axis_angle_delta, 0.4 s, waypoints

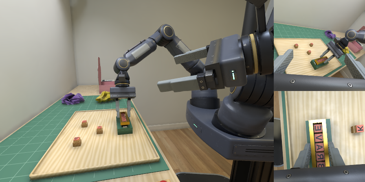R 501 95 62, -9 36 -93, 97 26 1, 35. L 346 338 268, 82 -53 -23, -40 -81 44, 110. Camera 405 641 285, 7 -98 -21, -100 -7 0

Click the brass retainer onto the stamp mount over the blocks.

right position: 0.0 -0.1 -2.1; gripper: 2.7
left position: 0.0 -0.1 0.0; rotation: 0.69 -0.72 -0.07 0.1
